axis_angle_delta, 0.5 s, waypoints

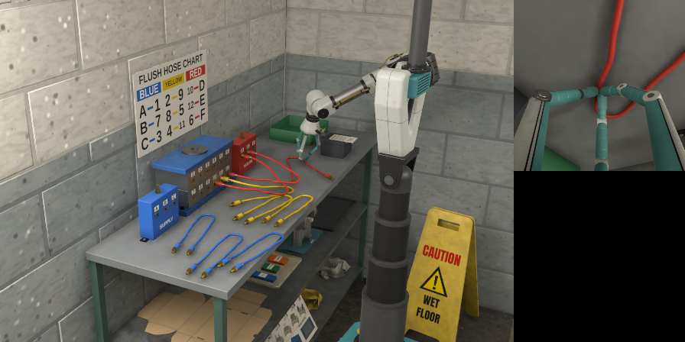R 594 -453 17, 25 -10 -96, 77 63 14, 2, tips 0 -8 199, 6 4 198, -1 5 198. Base. Camera -649 1847 1027, 50 -78 -38, -84 -54 1

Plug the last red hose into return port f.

position: -4.8 -3.2 0.0; rotation: -0.03 -0.03 -1.00 17.1; gripper: 1.8; thumb: 0.0 1.8 -0.7; index: -2.1 -1.2 -1.0; middle: 1.7 -1.5 -1.0
base: 0.0 0.0 0.0
